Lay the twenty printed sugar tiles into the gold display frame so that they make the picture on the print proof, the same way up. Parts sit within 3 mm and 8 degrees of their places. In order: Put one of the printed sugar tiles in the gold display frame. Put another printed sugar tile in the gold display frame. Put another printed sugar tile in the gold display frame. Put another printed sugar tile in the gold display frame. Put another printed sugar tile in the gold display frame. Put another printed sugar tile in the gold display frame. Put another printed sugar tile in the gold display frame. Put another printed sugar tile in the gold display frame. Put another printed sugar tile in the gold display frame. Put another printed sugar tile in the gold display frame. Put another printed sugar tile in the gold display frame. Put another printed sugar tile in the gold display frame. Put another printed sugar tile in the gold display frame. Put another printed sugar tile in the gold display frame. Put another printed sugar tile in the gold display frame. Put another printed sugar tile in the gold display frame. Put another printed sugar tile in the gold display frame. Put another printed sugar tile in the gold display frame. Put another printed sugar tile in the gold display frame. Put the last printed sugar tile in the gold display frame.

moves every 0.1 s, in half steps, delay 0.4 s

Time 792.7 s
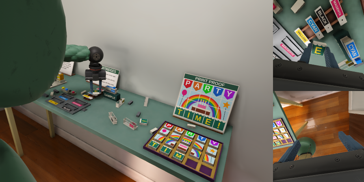C525 R645561348500600500585500447110e638548229 L450618482499600501598500518035e335552428

L580496415501514498500e568488529
L578496416498514499500e573484528
L578496416498514499500e582480527
L578498416498516499500e586482526
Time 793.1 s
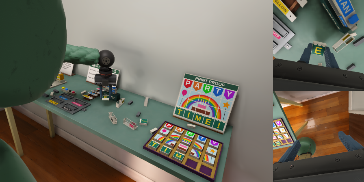C525 R645561348500600500585500447110e638548229 L466618465499600500600501507035e345549433

L578498416500516500500e589486525
L579498414500516500500e593490524
L578498416501514498500e597486519
L580498415499514497500e599488518
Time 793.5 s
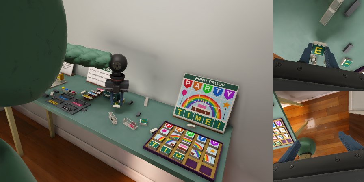C525 R645561348500600500585500447110e638548229 L483618447500600500600500497035e358545437

L578498416498514499500e604492515
L577498418498516499500e608494512
L580498417500516500500e613492508
L578500416501516498500e613494503
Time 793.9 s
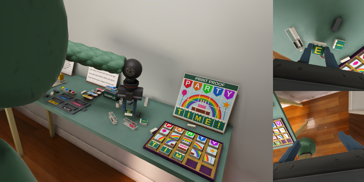C525 R645561348500600500585500447110e638548229 L500618430499600501599501486035e376541442

L579500414501514498500e614498499
L578500416501514498500e613498495
L578512416498516499500e618510492
L579520414498516499500e622514487
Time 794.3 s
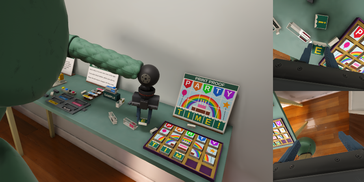C525 R645561348500600500585500447110e638548229 L516618413499600500597501476035e396538443

L578518416500514500500e621516483
L577508418501514498500e617512477
L575502419501516498500e612512473
L568500428501516498500e600510472
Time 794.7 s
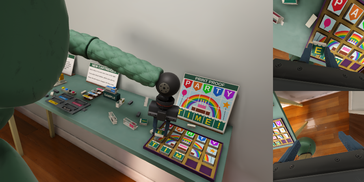C525 R645561348500600500585500447110e638548229 L533619396500600500594500465035e419536442

L553500440498516499500e580512476
L540498456498514499500
L518498476
L504496493501502498500
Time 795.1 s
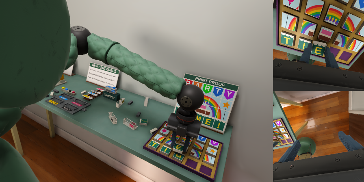C525 R645561348500600500585500447110e638547229 L549622379499600500590501456035e441537438

hold
hold
hold
hold
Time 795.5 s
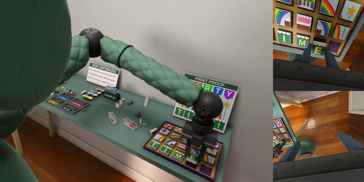C525 R645561348500600500585500447110e638548229 L558623370499600500585501448035e453538434

L496498501
hold
hold
hold
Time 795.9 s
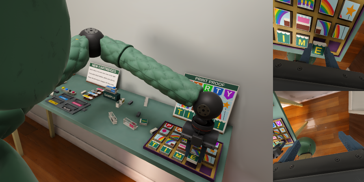C525 R645561348500600500585500447110e638548229 L558623370500600500585500448035e453538434

hold
L498514499
L500530500
L499530502
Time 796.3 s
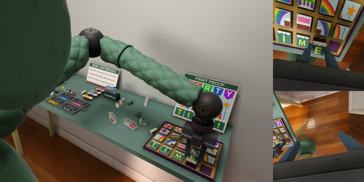C525 R645561348500600500585500447110e638548229 L558623370500600500585500448035e453538434

L499516502500500500510
L498504499500500500504
hold
hold
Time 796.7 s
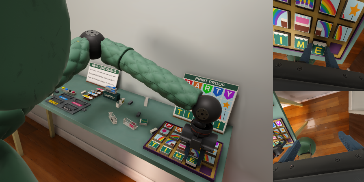C525 R645561348500600500585500447110e638548229 L558627370500600500585500448035e453540434

hold
hold
L496472499
L495448503
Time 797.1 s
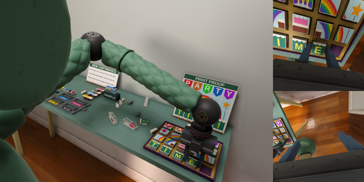C525 R645561348500600500585500447110e638548229 L558629370500600500585500448039e454541434

L483452520501496498500e478480503
L467478542500490500508
L451490566500486500500
L445490579500486500500
L441490584500486500500e420506524
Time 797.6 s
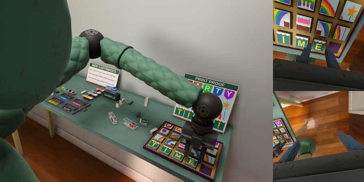C525 R645561348500600500585500447110e638548229 L558622371500600500585500448039e453539434

L439490583500484500500e422504521
L438490585500484500500e420506518
L438492585500484500500e421508516
L435496588500484500500
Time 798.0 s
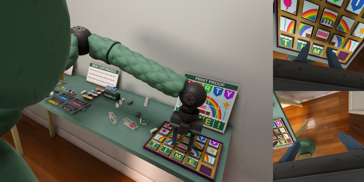C525 R645561348500600500585500447110e638547229 L548620385500600500590500456047e439538438

L436498586500484500500
L438502585502486501500
L440502586502486501500e435514506
L442504582500484500500e438512503
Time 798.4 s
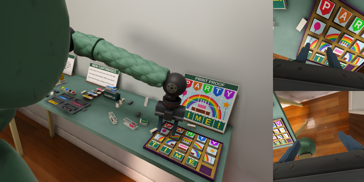C525 R645561348500600500585500447110e638548229 L536619402500600500594500466047e421537442

L447502573500484500500
L455502561500484500500
L467502544502486501500
L482500524
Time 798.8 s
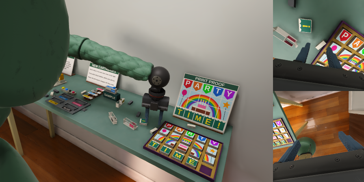C525 R645561348500600500585500447110e638548229 L524620420500600500597500476047e404540444

L493498508500496500500
hold
hold
L496522499
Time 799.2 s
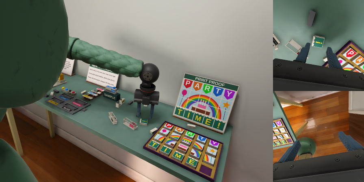C525 R645561348500600500585500447110e638548229 L516621431500600500599500487047e393542444

L496544499
L496548499e519522506
L498528499500500500484e518512504
hold
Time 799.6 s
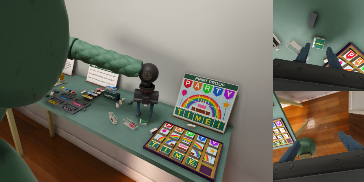C525 R645561348500600500585500447110e638548229 L516621432500600500599500488047e392542444

hold
L498496499
hold
L498498499500500500496
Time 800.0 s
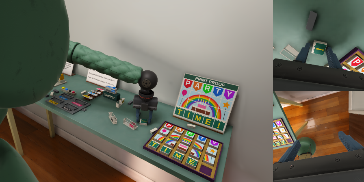C525 R645561348500600500585500447110e638548229 L516630432500600500599500488042e393545445

L498496499
L498492499
L498484499
L498464499
L499448496500502500500
L513450479500514500500
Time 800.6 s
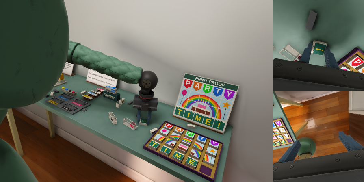C525 R645561348500600500585500447110e638548229 L516629432500600500599500488035e393545445

L531464457500526500500e544486500
L548480438500536500500e569490502
L558488424500540500500e582496501
L561492417501540498500e591500498
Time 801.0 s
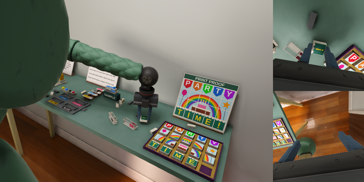C525 R645561348500600500585500447110e638548229 L516624432500600500599500487035e393543444

L562492413501542498500e592502496
L562492415501542498500e595504493
L562496415498542499500e595506491
L564506414498540499500
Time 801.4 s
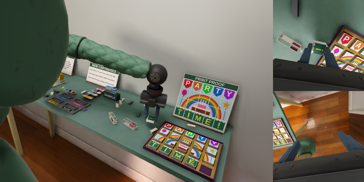C525 R645561348500600500585500447110e638548229 L525619420499600500594501465035e403540444

L563516416500540500500
L563514416501540498500
L564506414501542498500e602518479
L563504416501542498500e599512474
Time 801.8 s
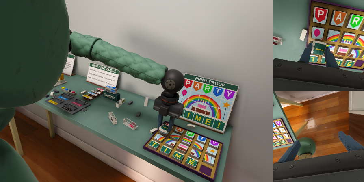C525 R645561348500600500585500447110e638548229 L540618401500600500577500436035e425539442

L561502417500542500500e598512469
L558504418498542499500e595518468
L553504429498540499500
L542504442501540498500
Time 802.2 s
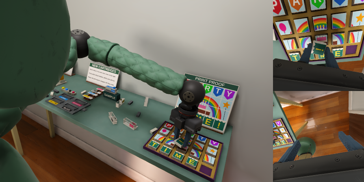C525 R645561348500600500585500447110e638547229 L552621385500600500559500419035e440541439

L531502456501544498500
L516498478501564498500
L502498492498584499500e515528499
L498498499498598499500e508528502
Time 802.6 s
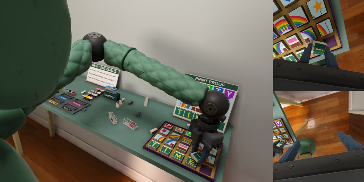C525 R645561348500600500585500447110e638547229 L564622369499600500533500405035e458542433

L498496499501590498500
L498496499501558498500
L496496499500526500500
L496498499
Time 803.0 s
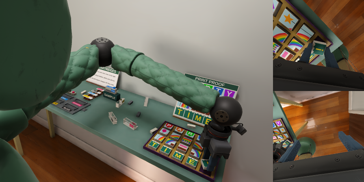C525 R645561348500600500585500447110e638547229 L569623363500600500488500401035e464546431

hold
L497500501
L498514499
L498528499
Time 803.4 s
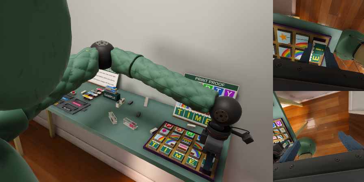C525 R645561348500600500585500447110e638548229 L569623363500600500447500415035e464549432

L499528497
L498516499500500500510
L498504499501500498504
hold
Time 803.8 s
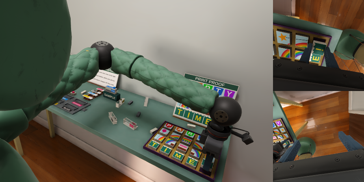C525 R645561348500600500585500447110e638548229 L569624363500600500447500415035e464550432

L496498499500500500500
hold
hold
L496468499e506484494
